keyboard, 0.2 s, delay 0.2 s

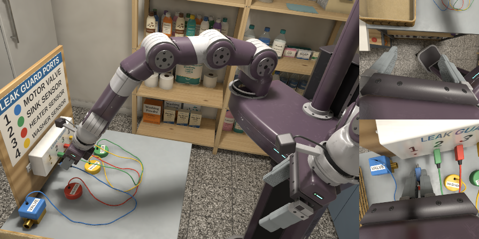R -307 705 688, -51 86 7, 13 0 99, 12. L 213 420 351, -40 90 18, 28 -6 96, 94. Base. Camera 832, 6 58 81, 100 -10 0

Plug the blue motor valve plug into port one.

R> a7 x12
